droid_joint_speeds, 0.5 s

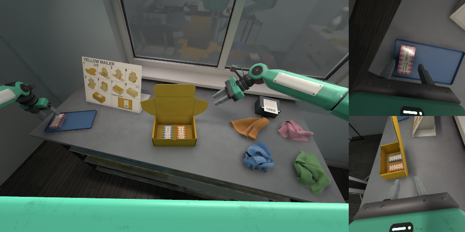R joints 82 52 -91 89 126 -59 -66, 632 -201 211, -1 70 -71, 100 -1 -2, 40. L joints 83 61 -113 42 113 -59 -15, 631 742 81, 17 2 -99, 14 -99 0, 65. Torso joints 712. Base. Head 1 50. Camera 132 2 678, 64 1 -77, 2 -100 0

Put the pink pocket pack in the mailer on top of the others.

[0.00, 0.00, 0.00, 0.01, 0.00, 0.00, 0.00, 0.64, -0.26, -0.13, 0.12, -0.23, 0.11, 0.09, -0.14, 0.41, 0.000, 0.000, 0.000, 0.000, 0.00, 0.00]
